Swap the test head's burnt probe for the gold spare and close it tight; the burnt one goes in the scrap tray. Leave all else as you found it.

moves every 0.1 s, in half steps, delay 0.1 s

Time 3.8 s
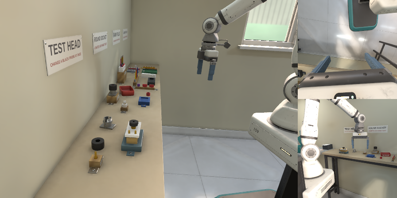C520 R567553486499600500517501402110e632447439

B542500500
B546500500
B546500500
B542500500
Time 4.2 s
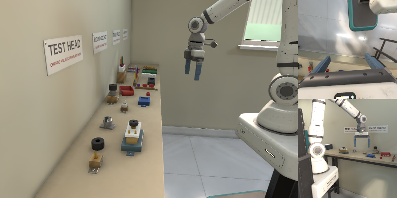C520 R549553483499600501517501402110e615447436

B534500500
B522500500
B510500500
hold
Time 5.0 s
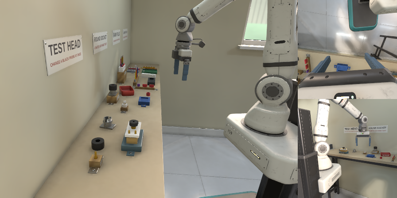C520 R539553480499600500517501401110e605447434

R458504424500504500460
R452506412500506500460
R449506404500506500460
R447508401500508500460
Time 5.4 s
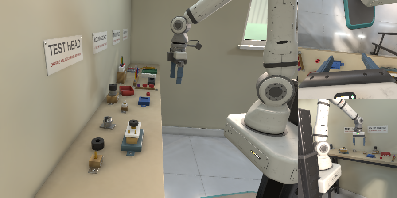C520 R529554463500600501513501401081e603447432

R447506401500508500462
R447506401498506499500
R447506401498506499500
R447508403497506501500
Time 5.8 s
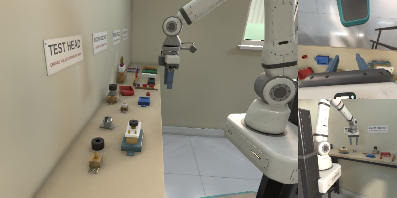C520 R519555442500600501508501400045e597448429

R447508401499508502500
R447506401499508502500
R445506401498506499500
R445508403498506499500
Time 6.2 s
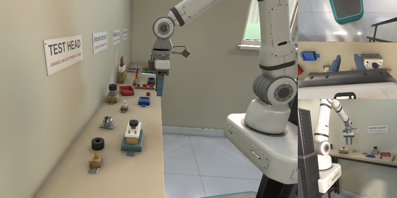C520 R508557422500600501503501400043e588450424

R445508403498506499500
R447508401500508500500
R447506403499508502500
R450506406499506502500
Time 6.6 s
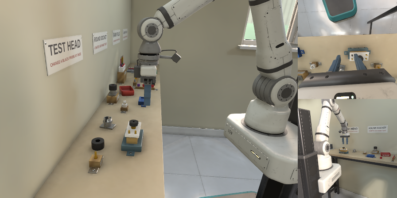C520 R497559402500600501498501400043e577455417

R458506424497504501500
R471504443498504499500
R485502471
R495500490
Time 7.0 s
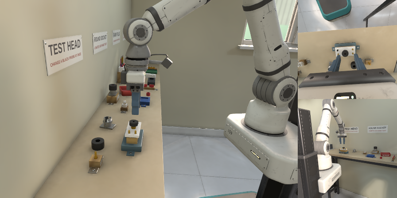C520 R491559390501600500495500400043e571459412

R500500500499500502500
hold
hold
R500500500
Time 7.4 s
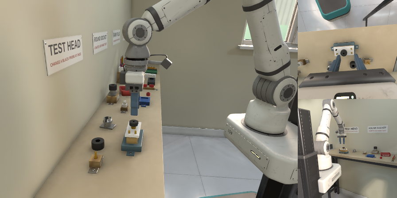C520 R490560390500600500495500400043e571459412

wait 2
R497512508500512500495
R497526514500526500500
R496536518500534500500
R497534516500534500500
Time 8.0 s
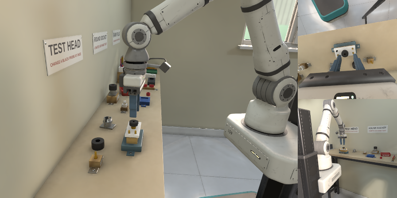C520 R490564392500600500481500402038e569460412

R498534512500534500500
R497534508500534500500
R499534502500534500500
R500528500500530500500
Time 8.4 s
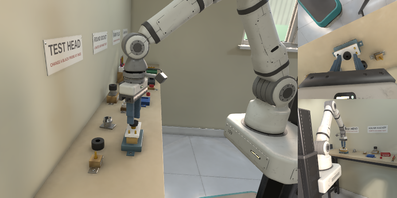C520 R489571394500600500458500409038e565462412

R502518501500518500500
hold
R500500500
R500498500500500500478
hold
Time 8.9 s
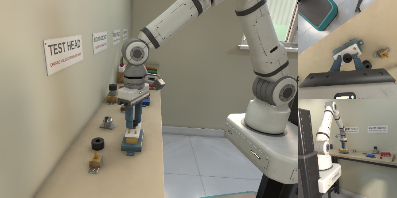C520 R489573394500600500450500413038e564462412

hold
hold
hold
hold
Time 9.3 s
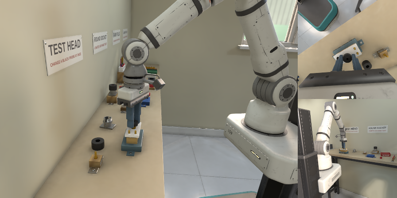C520 R489573394500600500450500413027e564462412

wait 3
R500500500500492500500
R500500500500454500500
R500500500500412500500
R500500500500390500500
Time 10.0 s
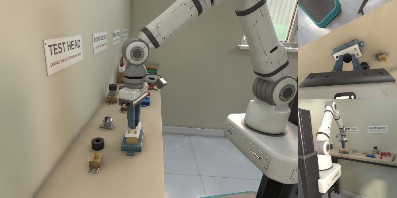C520 R489573394500600500478500402027e564462412

R500500500500386500500
R500500500498384499500
R500500500498384499500
R500500500498384499500
